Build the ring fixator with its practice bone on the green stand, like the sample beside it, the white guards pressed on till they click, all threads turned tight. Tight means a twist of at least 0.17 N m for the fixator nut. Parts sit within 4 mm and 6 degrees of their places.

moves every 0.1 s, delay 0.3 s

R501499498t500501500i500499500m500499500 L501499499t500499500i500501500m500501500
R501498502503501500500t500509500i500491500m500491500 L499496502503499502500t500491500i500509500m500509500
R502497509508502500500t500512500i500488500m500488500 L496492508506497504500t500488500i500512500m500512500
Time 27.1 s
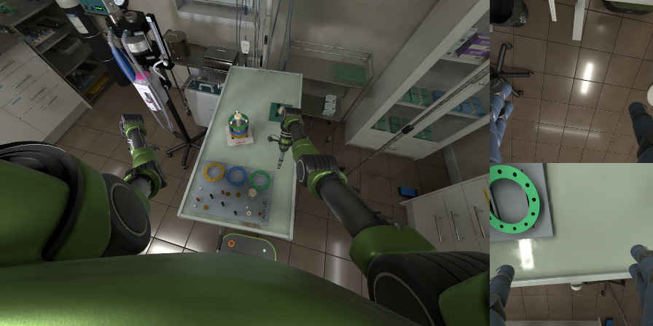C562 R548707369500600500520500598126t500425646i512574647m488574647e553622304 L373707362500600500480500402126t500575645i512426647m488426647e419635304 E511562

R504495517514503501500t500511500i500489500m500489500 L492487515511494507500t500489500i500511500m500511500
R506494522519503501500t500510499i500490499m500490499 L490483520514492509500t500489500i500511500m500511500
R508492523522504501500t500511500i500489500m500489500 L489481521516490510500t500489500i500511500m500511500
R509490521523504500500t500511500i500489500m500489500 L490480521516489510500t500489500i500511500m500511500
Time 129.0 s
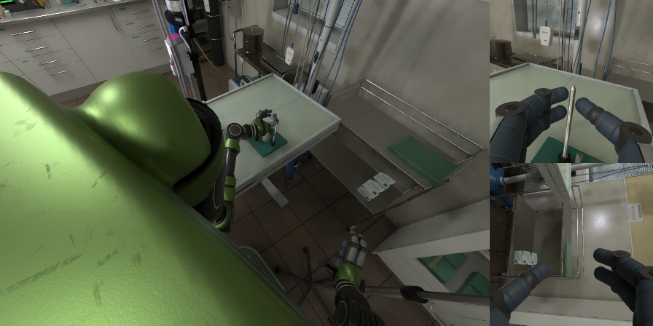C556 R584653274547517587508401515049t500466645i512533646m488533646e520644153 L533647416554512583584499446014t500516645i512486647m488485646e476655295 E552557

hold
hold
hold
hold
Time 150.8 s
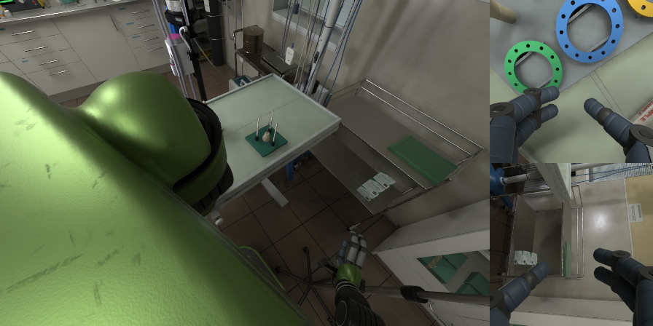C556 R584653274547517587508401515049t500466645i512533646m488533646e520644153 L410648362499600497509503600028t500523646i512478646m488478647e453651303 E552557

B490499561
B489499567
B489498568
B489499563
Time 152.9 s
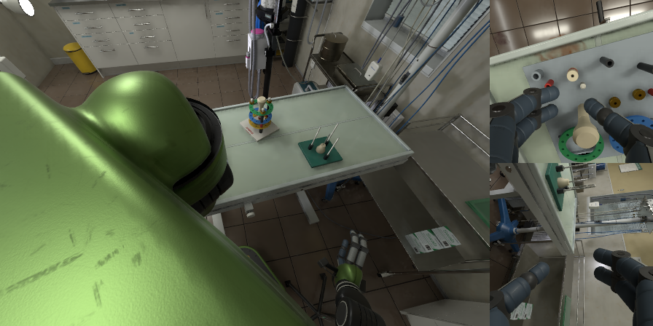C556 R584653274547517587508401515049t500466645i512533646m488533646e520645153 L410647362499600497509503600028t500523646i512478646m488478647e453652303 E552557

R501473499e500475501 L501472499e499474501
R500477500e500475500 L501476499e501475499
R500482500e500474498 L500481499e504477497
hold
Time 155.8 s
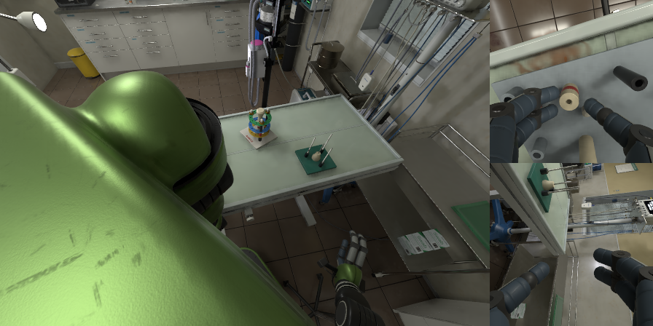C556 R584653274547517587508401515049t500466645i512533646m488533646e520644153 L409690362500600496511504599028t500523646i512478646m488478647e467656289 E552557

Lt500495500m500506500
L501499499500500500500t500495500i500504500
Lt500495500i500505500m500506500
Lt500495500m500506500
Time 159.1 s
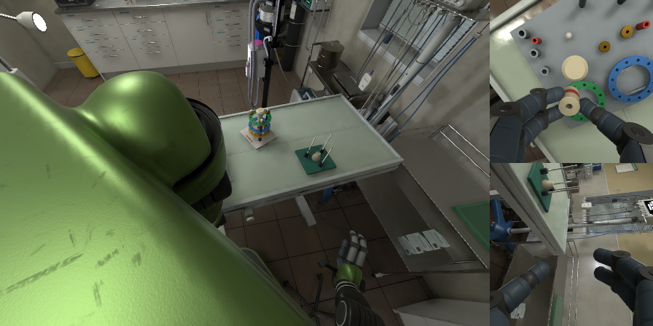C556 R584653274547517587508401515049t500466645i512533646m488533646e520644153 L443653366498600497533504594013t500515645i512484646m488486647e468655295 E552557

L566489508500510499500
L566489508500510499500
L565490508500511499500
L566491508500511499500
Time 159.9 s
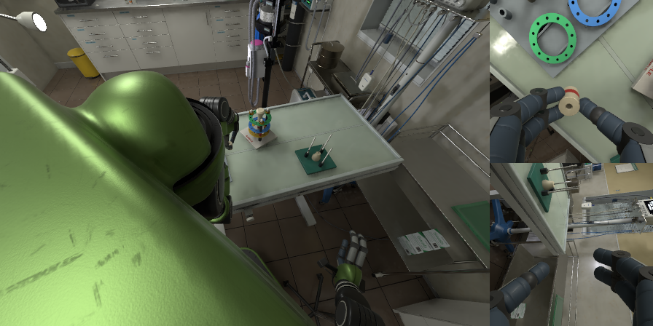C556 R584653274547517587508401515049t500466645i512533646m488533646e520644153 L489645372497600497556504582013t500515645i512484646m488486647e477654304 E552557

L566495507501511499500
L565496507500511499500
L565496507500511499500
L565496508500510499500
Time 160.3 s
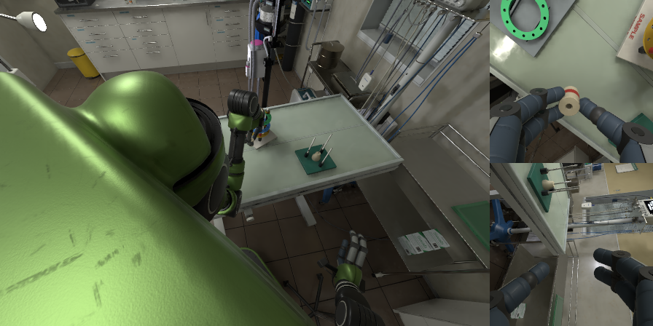C556 R584653274547517587508401515049t500466645i512533646m488533646e520644153 L513643375496600498566504575013t500515645i512484646m488486647e485651310 E552557

L566497508501510499500
L566499507501511500500
L566500507500511500500
L565501507500511499500
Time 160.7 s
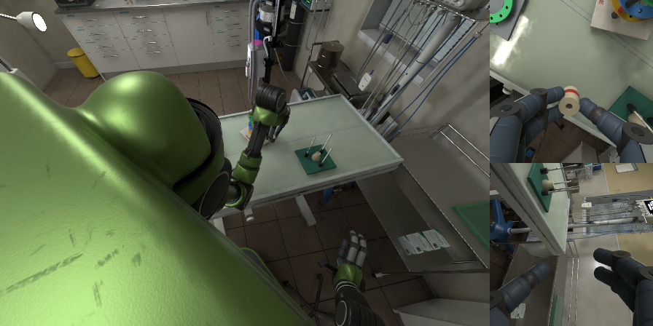C556 R584653274547517587508401515049t500466645i512533646m488533646e520644153 L536642377496600498576504565013t500515645i512484646m488486647e496647316 E552557

L565502508500510499500
L565505508501510499500
L565507508501510499500
L564510508501511499500
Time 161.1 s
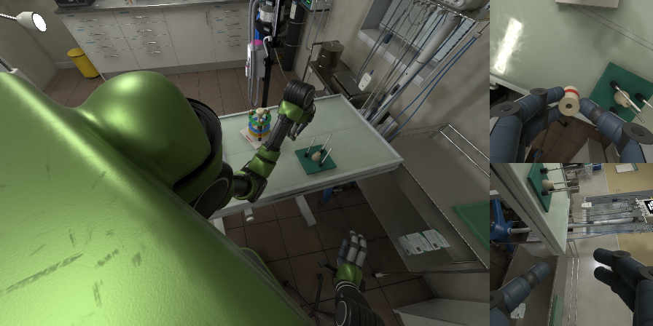C556 R584653274547517587509401515049t500466645i512533646m488533646e519644153 L560643380495600498584505555013t500515645i512484646m488486647e507641321 E552557

L560515507500510499500
L554520507500510499500
L540524505501508499500
L525523503501506499500
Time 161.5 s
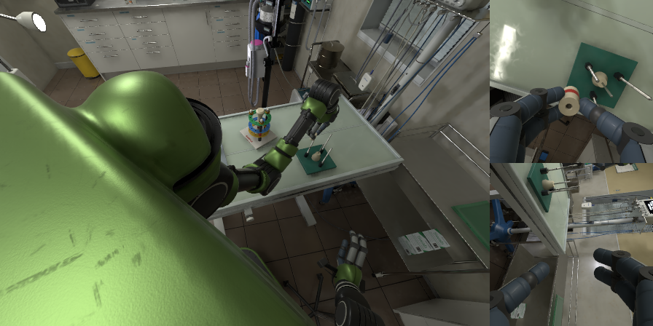C556 R584653274547517587509401515049t500466645i512533646m488533646e519644153 L583646383495600499590505544013t500515645i512484646m488486647e518633325 E552557

L511516501
hold
hold
L498500500
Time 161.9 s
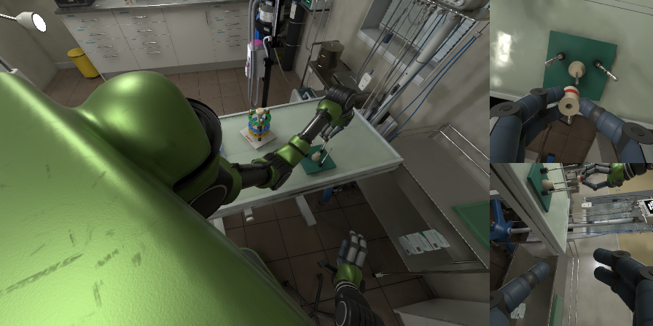C556 R583653273547517587509401515049t500466645i512533646m488533646e519644153 L596653384495600500593505536013t500515645i512484646m488486647e522630325 E552557

hold
hold
hold
hold
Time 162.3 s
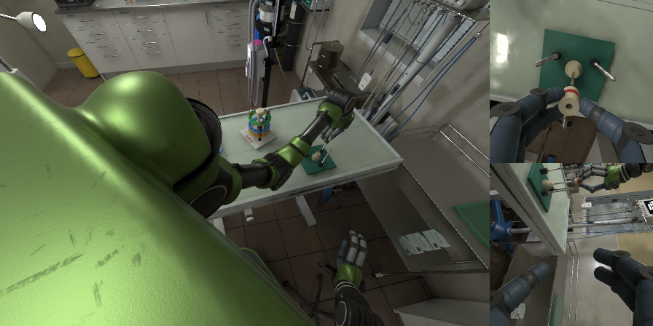C556 R583653273547517587508401515049t500466645i512533646m488533646e519644153 L597655385496600500594504535013t500515645i512484646m488486647e523630325 E552557

L498499499
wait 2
L499499500
hold
Li500506498
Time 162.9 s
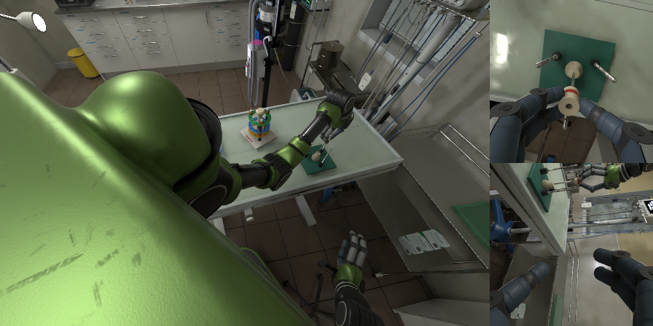C556 R583653274547517587508401515049t500466645i512533646m488533646e519644153 L597655385496600500594504535013t500515645i512484646m488486647e522630325 E552557

L499501501500501500500
L499505504
L499510505
L499512503
L499515501
L499520499
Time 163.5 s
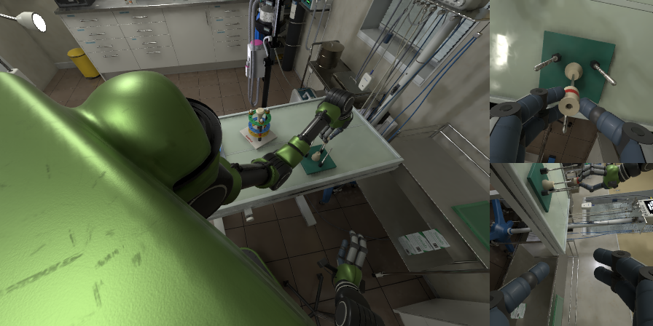C556 R583653274547517587508401515049t500466645i512533646m488533646e519644153 L597656386495600500594504534013t500515645i512485646m488486647e522630326 E552557

L499529499
L499539499
L499542500
L499537499
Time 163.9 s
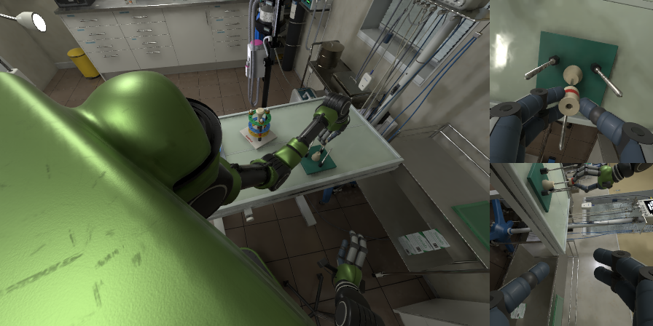C556 R583653274547517587508401515049t500466645i512533646m488533646e519644153 L597664386495600500594504534013t500515645i512485646m488486647e521632325 E552557

L499525500
L499512499
L499504499
hold
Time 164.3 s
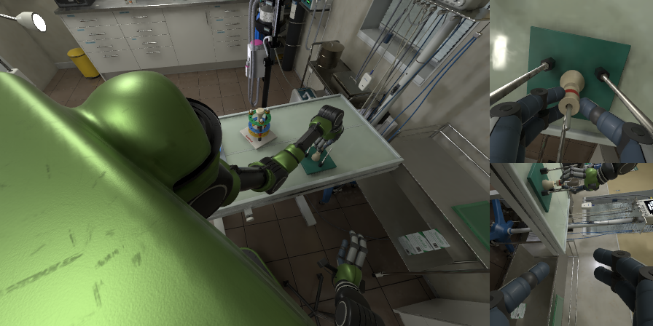C556 R583653273547517587509401515049t500466645i512533646m488533646e519644153 L597677386495600500594504534013t500515645i512485646m488486647e519634323 E552557

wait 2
Lt500497499i500503499m500503499
Lt500501500i500501500m500501500
Lt500502500i500498500m500498500
Lt500503500i500497500m500497500
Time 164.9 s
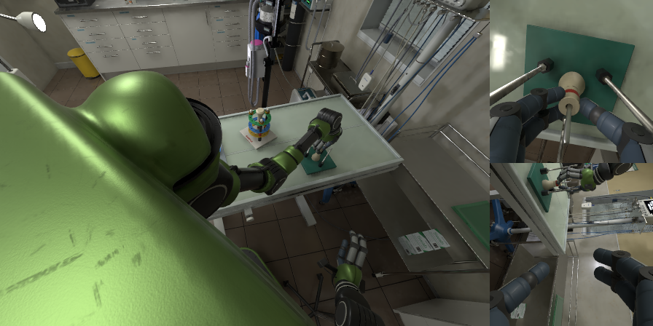C556 R583653274547517587508401515049t500466645i512533646m488533646e519644153 L597678386496600500594504534013t500515645i512485646m488486647e519634323 E552557

Lt500503500i500495500m500495500
L500499500t500505500i500494500m500493500
Li500496500
Lt500503500
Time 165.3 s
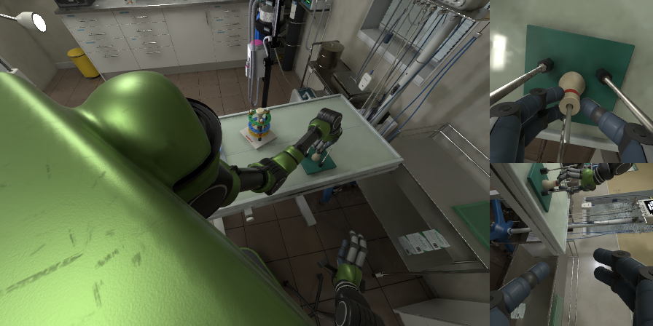C556 R583653274547517587508401515049t500466645i512533646m488533646e519644153 L597678386496600500594504534018t500518645i512483646m488484647e519634323 E552557

hold
L499499499
hold
hold
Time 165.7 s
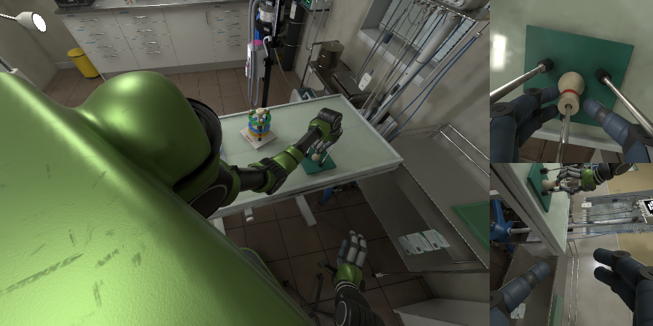C556 R583653274547517587508401515049t500466645i512533646m488533646e519644153 L597678386496600500594504534028t500523646i512478646m488478647e519634323 E552557

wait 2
L499491499
L499476499
L499458500
L499443500
L499434500
L499431499
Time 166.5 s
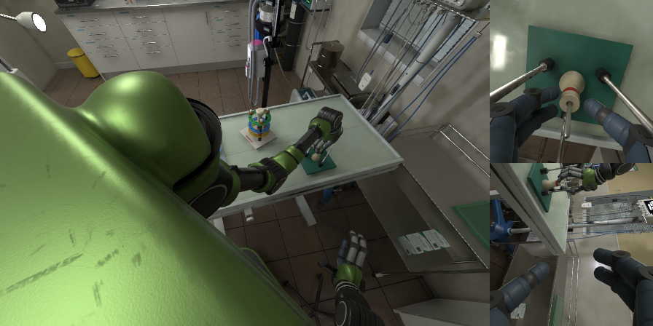C556 R583653273547517587509401515049t500466645i512533646m488533646e519644153 L597674386496600500594504534028t500523646i512478646m488478647e520633323 E552557

L487438503t500508500i500492500m500492500
L468452508t500517500i500483500m500484500
L449467515500499500500t500524500i500476500m500476500
L438479518t500527500i500473500m500473500
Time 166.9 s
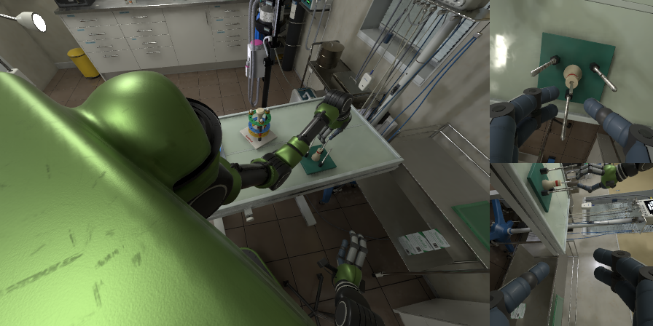C556 R583653274547517587508401515049t500466645i512533646m488533646e519644153 L596651386496600500594504534028t500523646i512478646m488478647e523628327 E552557

L434485519t500528500i500471500m500471500
L433489519499499500500t500528500i500471500m500474500
L434492519t500521500i500478500m500478499
L434494519500499500500t500513499i500487499
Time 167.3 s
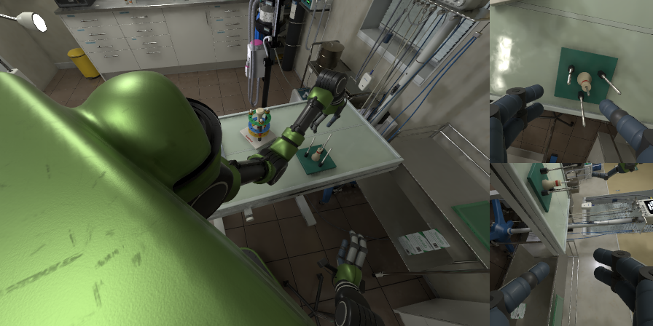C556 R583653274547517587509401515049t500466645i512533646m488533646e519644153 L582641391496600501594503535071t500545646i512457647m488457647e518630330 E552557

L434496519500499500500
L433497519
L433498519500498500500
L433500519
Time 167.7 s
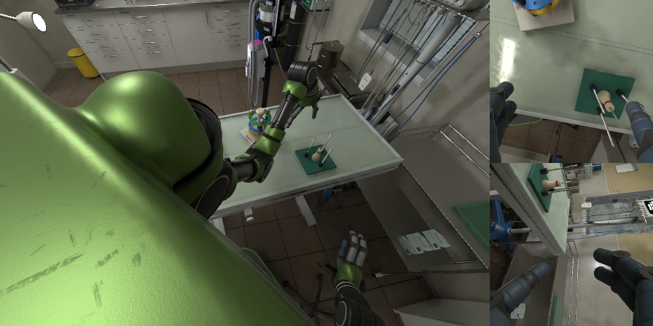C556 R584653273547517587508401515049t500466645i512533646m488533646e519644153 L556637399497600500593503536126t500574646i512426647m488427647e504634335 E552557

L433501519500499500500
L434502519500499500500
L434504519
L434506519500499500500
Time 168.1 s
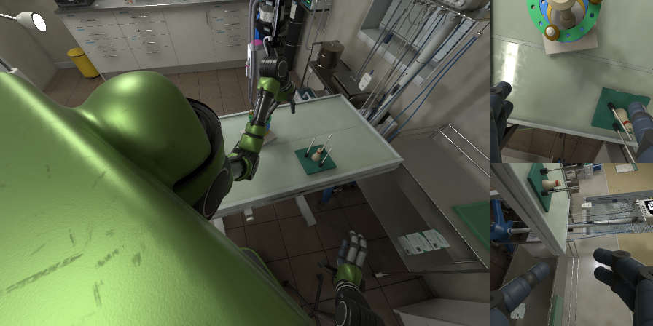C556 R584653274547517587508401515049t500466645i512533646m488533646e519644153 L533637406497600500593502538126t500575646i512426647m488426647e493636337 E552557

L434508519500499500500
L434510518
L435512518500499500500
L436514518500498500500
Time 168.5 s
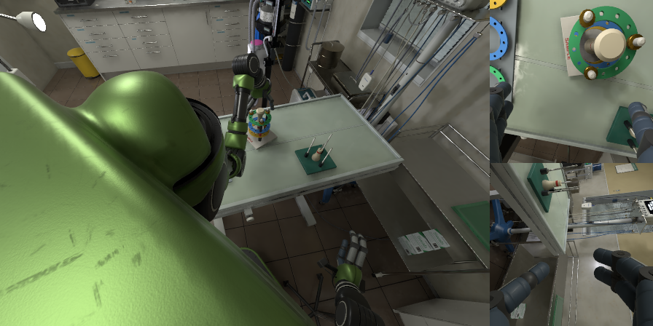C556 R584653274547517587508401515049t500466645i512533646m488533646e520644153 L510639414498600500592502538126t500575646i512426647m488426647e482636340 E552557

L437516518
L437519518
L438523517501499500500
L439527517501499499500
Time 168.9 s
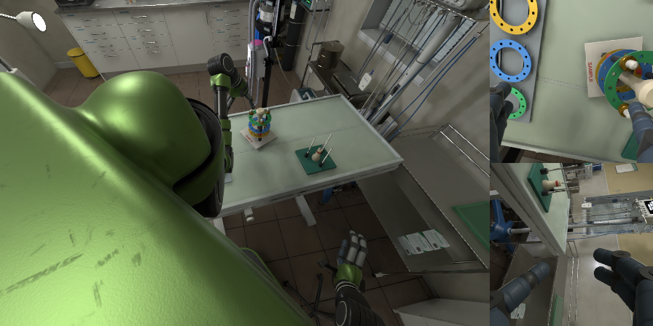C556 R584653274547517587508401515049t500466645i512533646m488533646e520644153 L490643420498600500592502539126t500575646i512426647m488426647e474635342 E552557

L442531516
L445536515501499500500
L450542513500499500500
L455548512500498500500
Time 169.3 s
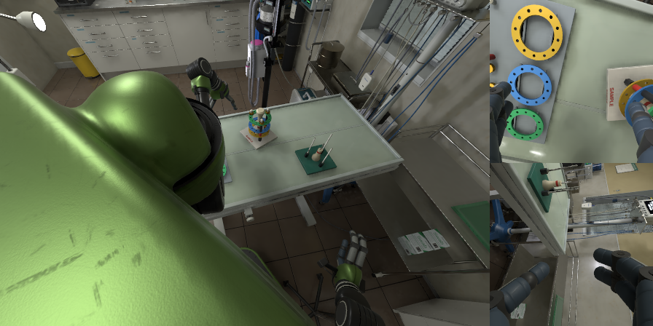C556 R584653274547517587508401515049t500466645i512533646m488533646e520644153 L466653428499600500591501541126t500575646i512426647m488426647e462632344 E552557

L463553510
L472557507
L482553504501499500500
L490544502
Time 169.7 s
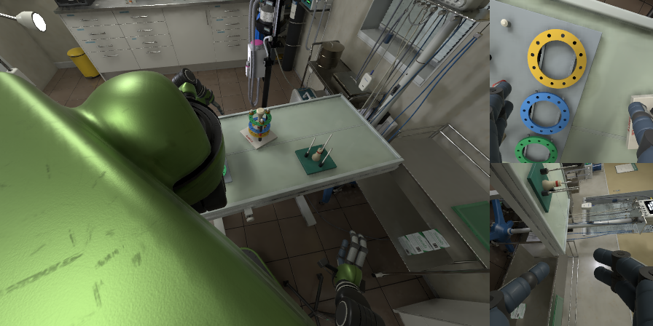C556 R584653273547517587508401515049t500466645i512533646m488533646e520644153 L448668433500600499591500542126t500575646i512426647m488426647e455629345 E552557

L496529500
L499514499
hold
hold
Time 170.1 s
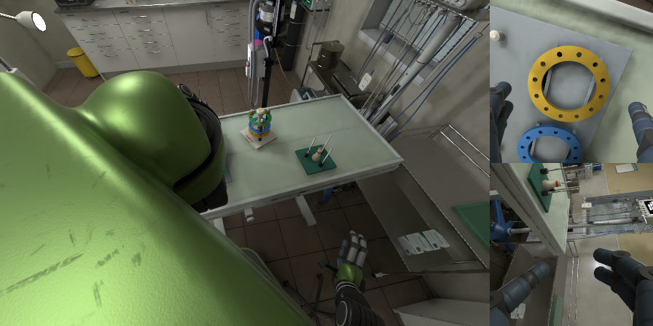C556 R584653273547517587508401515049t500466645i512533646m488533646e520644153 L442686435501600499590500543126t500575646i512426647m488426647e453627346 E552557

hold
L500499499
hold
L500502498
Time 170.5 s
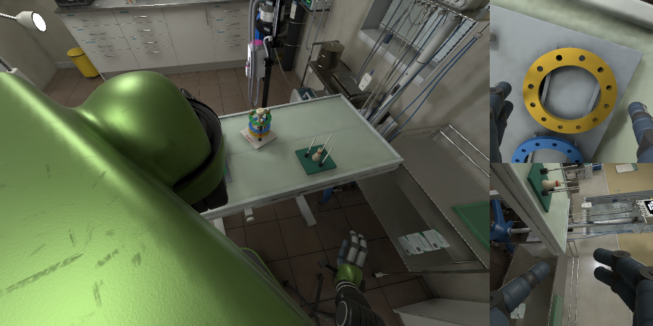C556 R584653273547517587508401515049t500466645i512533646m488533646e520644153 L442689435500600500590500543126t500575646i512426647m488426647e453628346 E552557

L500507497501499500500
L501513497
L501517497
L500514498
L500508498
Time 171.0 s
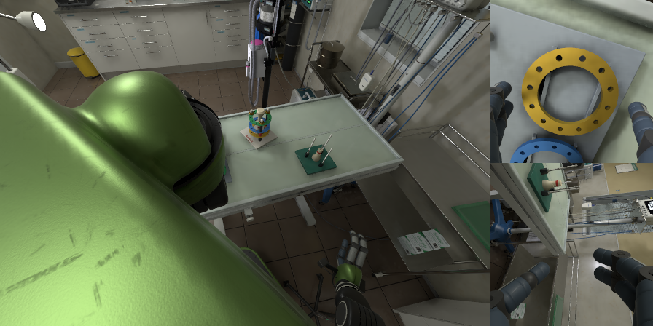C556 R584653273547517587508401515049t500466645i512533646m488533646e520644153 L442691435500600500590500544126t500575646i512426647m488426647e453628345 E552557

hold
hold
L500499499t500492500i500509500m500508500
Lt500488500i500512500m500512500
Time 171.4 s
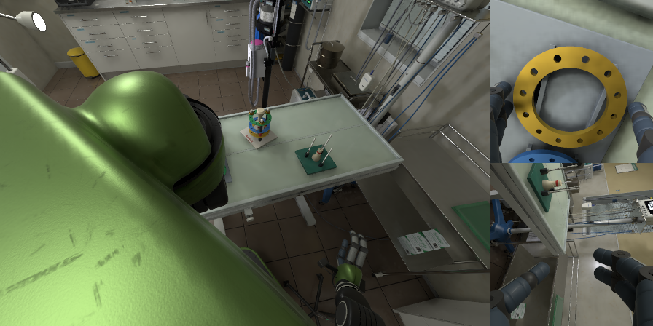C556 R584653273547517587508401515049t500466645i512533646m488533646e520644153 L442695435500600500590500544126t500575646i512426647m488426647e453628345 E552557

Lt500489500i500512500m500511500
Lt500499500i500499500m500499500
Lt500491504i500506503m500505503
Lt500482505i500513504m500513504
Lt500475505i500520504m500520504
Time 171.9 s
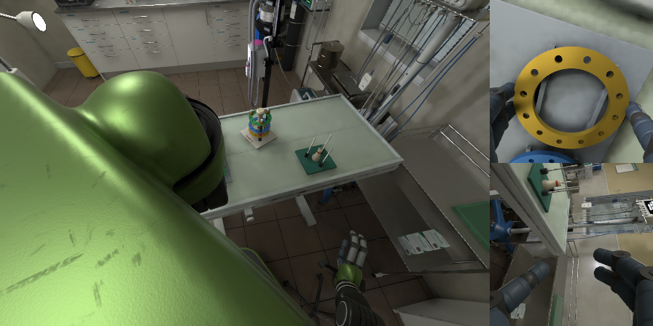C556 R584653273547517587508401515049t500466645i512533646m488533646e520644153 L442695435500600500590500544119t500569644i512433646m488433646e453628345 E552557

Lt500477504i500520504
Lt500476503i500521503m500520503
hold
L500495499
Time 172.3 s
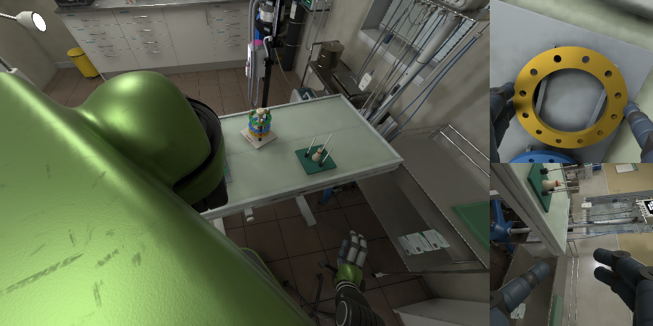C556 R584653273547517587508401515049t500466645i512533646m488533646e520644153 L442695435500600500590499544117t500567646i512433647m488433647e453628345 E552557

L500489499
L500482499
L500478498
L500480498
L500487499
L500494499
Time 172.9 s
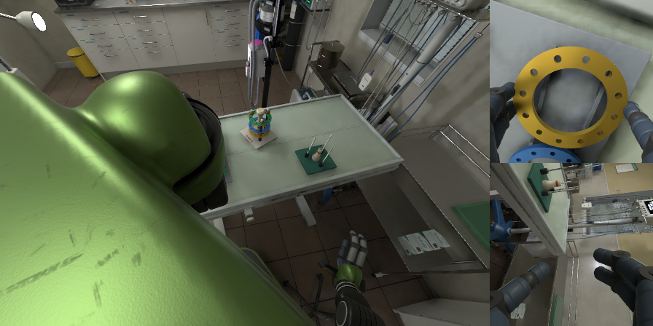C556 R584653273547517587508401515049t500466645i512533646m488533646e520644153 L442692435500600501590500544117t500567646i512433647m488433647e453628345 E552557

hold
hold
hold
hold
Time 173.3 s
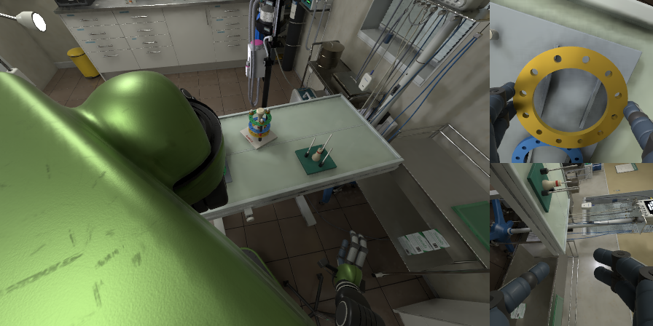C556 R584653273547517587508401515049t500466645i512533646m488533646e520644153 L442688435500600500590500544117t500567646i512433647m488433647e453629345 E552557

L501498498
hold
L501498498
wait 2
L500483499
L501467498
L507451497
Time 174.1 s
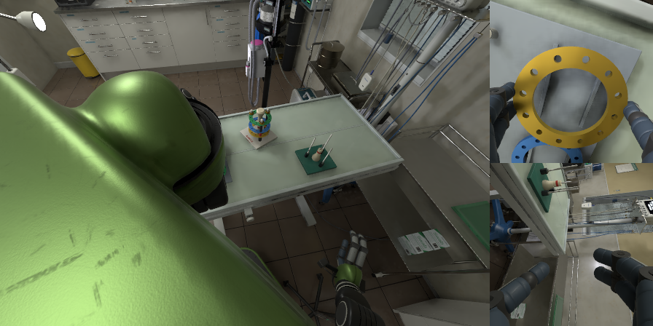C556 R584653273547517587508401515049t500466645i512533646m488533646e520644153 L442688435500600500590500544117t500567646i512433647m488433647e453629344 E552557

L516444493
L528444490
L538448487
L547455484
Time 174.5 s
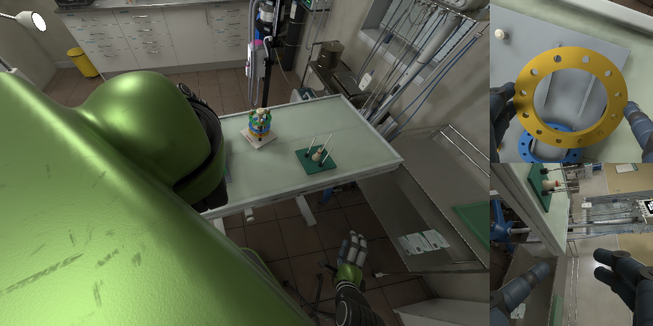C556 R584653273547517587508401515049t500466645i512533646m488533646e520644153 L443676434500600501590500544117t500567646i512433647m488433647e455630344 E552557

L552460483
L556466482
L558471481
L560475480
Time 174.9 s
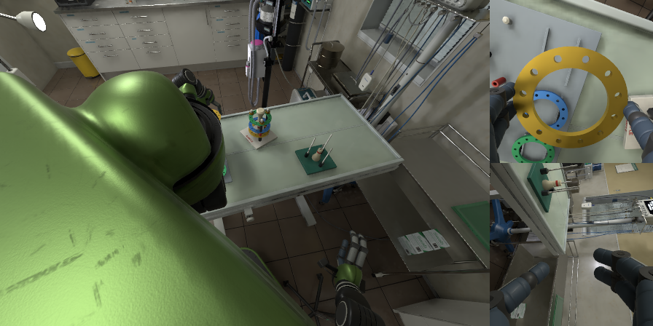C556 R584653273547517587508401515049t500466645i512533646m488533646e520644153 L457659430500600501590500544117t500567646i512433647m488433647e461633342 E552557

L560478480
L561479480
L562482480
L562484479
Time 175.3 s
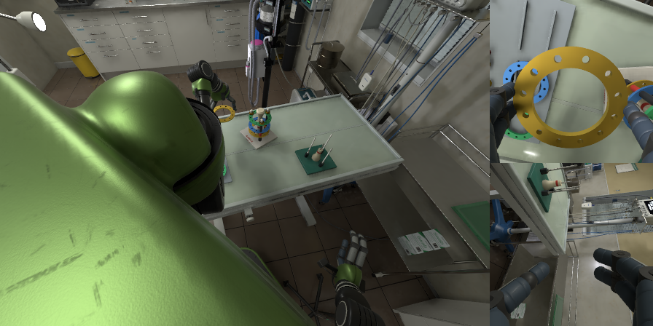C556 R584653273547517587508401515049t500466645i512533646m488533646e520644153 L475650424500600501590500544117t500567646i512433647m488433647e468635341 E552557

L562486480
L563487479
L563489479
L563491479
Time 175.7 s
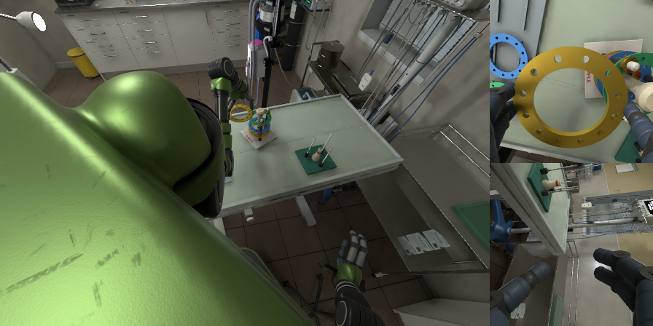C556 R584653274547517587508401515049t500466645i512533646m488533646e520644153 L499643417500600501590500544117t500567646i512433647m488433647e479637338 E552557

L563492479
L564493479
L564494479
L564496479
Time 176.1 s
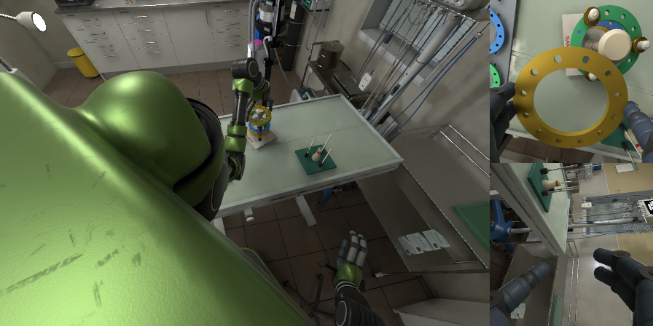C556 R584653274547517587508401515049t500466645i512533646m488533646e520644153 L521640410500600501590500544117t500567646i512433647m488433647e490638336 E552557

L564498479
L564500479
L563501479
L563503479
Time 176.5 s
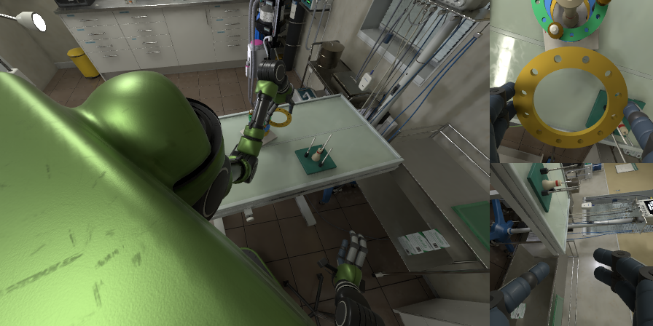C556 R584653274547517587508401515049t500466645i512533646m488533646e519644153 L544639403500600500590500544117t500567646i512433647m488433647e500636333 E552557

L563505479
L563509480
L562513480
L558518481
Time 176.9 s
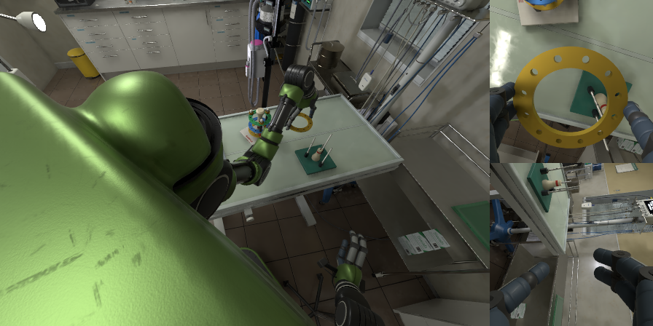C556 R584653274547517587508401515049t500466645i512533646m488533646e519644153 L564639396500600500590500544117t500567646i512433647m488433647e508635331 E552557

L552523483
L537525487
L523524492
L509516496
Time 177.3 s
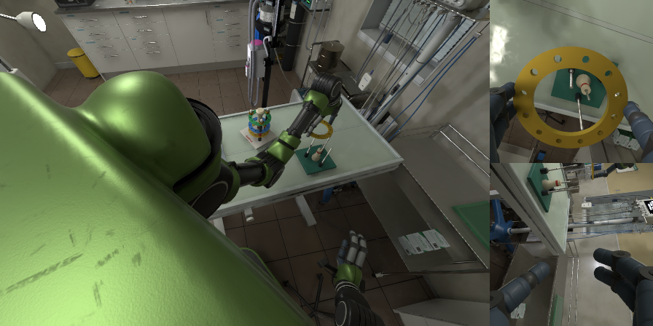C556 R583653273547517587509401515049t500466645i512533646m488533646e519644153 L588645389500600500590500544117t500567646i512433647m488433647e520631327 E552557

L502508498
hold
hold
hold
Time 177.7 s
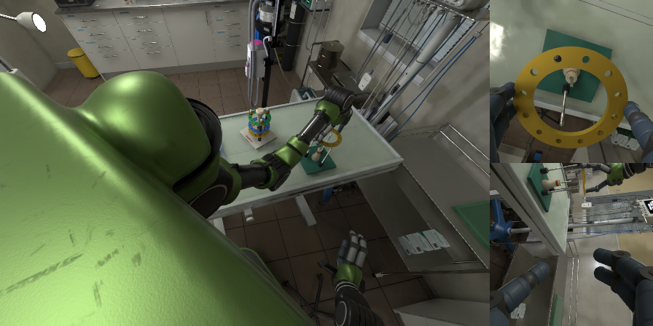C556 R583653273547517587509401515049t500466645i512533646m488533646e519644153 L596653386500600500590500544117t500567646i512433647m488433647e521631325 E552557

hold
hold
L499499500
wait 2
L498503501
L498508501499500499500
L498512501
L499514500
